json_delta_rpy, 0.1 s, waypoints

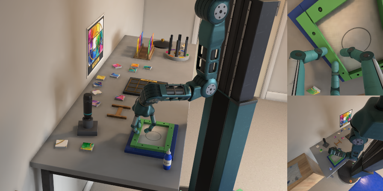R 303 -71 44, 1 -2 -100, 11 99 -2, 34, tips 0 -29 150, 19 11 150, -21 12 150. Base. Camera 915 1058 916, -42 -77 -48, -90 44 8

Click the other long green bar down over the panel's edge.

{"arm": {"position": {"x": 7.5, "y": -0.5, "z": 17.5}, "rotation": {"roll": 1.1, "pitch": 0.6, "yaw": 0.3}, "grip": 0.32, "thumb": {"thumb_x": 0.0, "thumb_y": -3.7, "thumb_z": 1.7}, "index": {"index_x": 9.2, "index_y": 5.1, "index_z": 3.1}, "middle": {"middle_x": -7.8, "middle_y": 4.7, "middle_z": 3.1}}}
